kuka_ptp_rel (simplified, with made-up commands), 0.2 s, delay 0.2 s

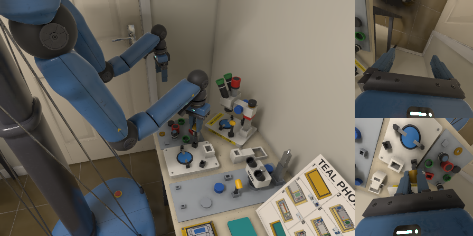R joints -19 10 99 0 -109 -17, 472 -81 138, 0 0 -100, -59 81 0, 20. L joints 18 9 106 0 -115 -18, 457 335 162, 0 0 -100, 0 100 0, 94. Torso joints 726. Base. Camera 160 -731 801, 26 72 -65, 94 -35 -1

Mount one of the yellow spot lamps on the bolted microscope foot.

R: PTP_REL {A1 -0.06, A2 -0.03, A3 -0.09, A4 -0.02, A5 0.12, A6 0.06}
R: GRIP(0.3)
L: PTP_REL {A1 0.05, A2 0.00, A3 -0.01, A4 0.02, A5 0.01, A6 -0.04}
